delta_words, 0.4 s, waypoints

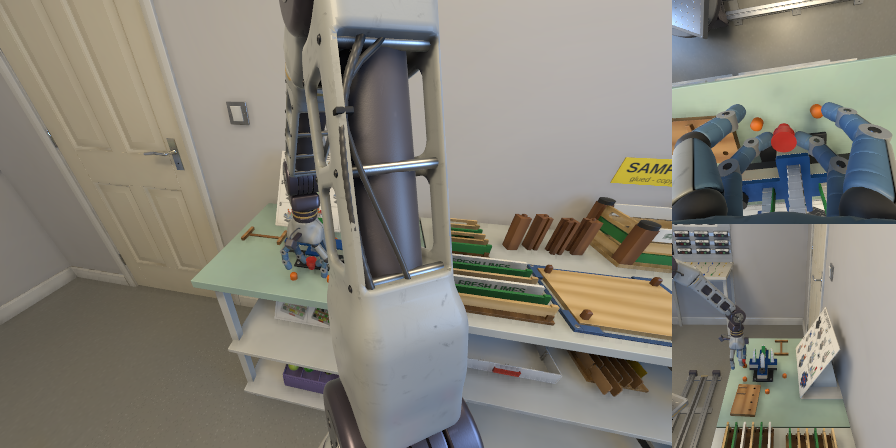R -75 434 507, 0 100 1, -95 0 31, 85, tips 19 -50 147, 18 50 147, -18 19 145, -18 -20 146. Base. Head -52 31. Camera 511, 0 51 86, 100 0 0

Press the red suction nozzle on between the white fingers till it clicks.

R right 1 up 99 away 24 cw 8 open 1t500500500i500500500m500485494r500515495 B500500500
